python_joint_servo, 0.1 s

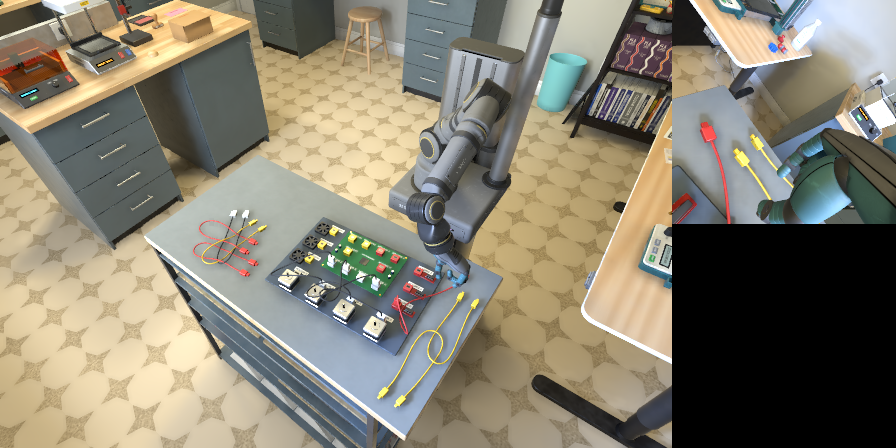R joints -68 32 -59 98 -119 -70 72, 434 230 951, 7 -12 -99, -9 99 -13, 17, tips 13 19 104, 13 60 105, 5 36 62. Torso joints 509. Base. Camera 1011 396 1758, -51 -45 -73, -61 79 -5
arm.servo_j([-1.184, 0.552, -1.033, 1.711, -2.076, -1.219, 1.260])
arm.gripper.move(0.017)
arm.move_thumb(0.013, 0.019, 0.104)
arm.move_index(0.013, 0.060, 0.105)
arm.move_middle(0.005, 0.036, 0.062)
torso.move(0.509)
base.move(0.000, 0.000, 0.000)

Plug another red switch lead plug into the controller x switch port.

arm.servo_j([-1.113, 0.606, -1.004, 1.645, -2.055, -1.333, 1.367])
arm.gripper.move(0.008)
arm.move_thumb(0.014, 0.030, 0.102)
arm.move_index(0.014, 0.050, 0.103)
arm.move_middle(0.005, 0.036, 0.061)
